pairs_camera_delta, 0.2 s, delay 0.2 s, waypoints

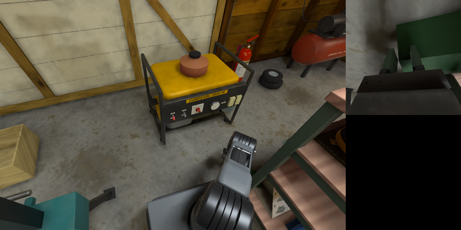R 376 319 1102, 0 67 74, 93 27 -24, 33. Base. Head -16 48. Camera 1127, 0 -67 -74

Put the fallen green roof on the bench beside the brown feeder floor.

position x=+1 y=+0 z=+2 rotation rx=+0.1 ry=+0.2 rz=+0.3 grip=-33 | base forward=+1 left=+0 turn_left=+0.0 | head pan=+0.3 tilt=-0.1
